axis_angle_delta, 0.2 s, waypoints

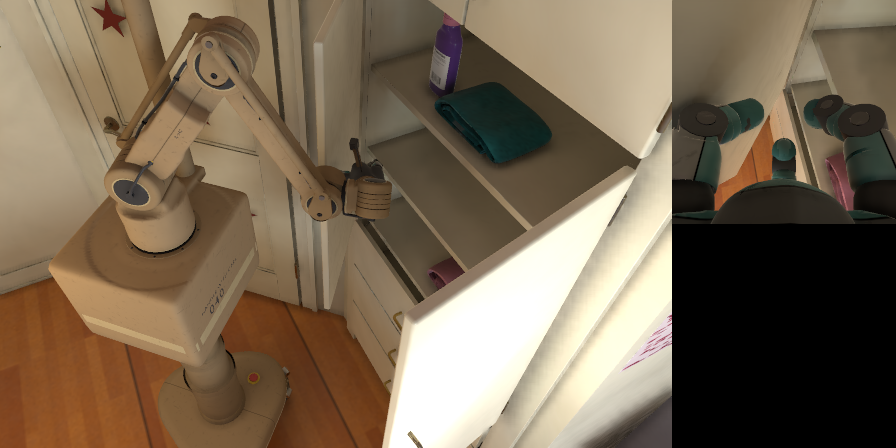R 428 258 1300, -36 76 -54, 93 24 -27, 37, tips 0 -29 119, 25 14 119, -25 14 119. Camera 680 -637 2171, -22 63 -74, 95 32 -1

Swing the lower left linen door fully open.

position: -5.1 0.5 0.4; rotation: -0.34 0.13 0.93 2.1; gripper: 3.7; thumb: 0.0 -0.1 0.0; index: 0.0 0.0 -0.1; middle: 0.1 0.0 0.0
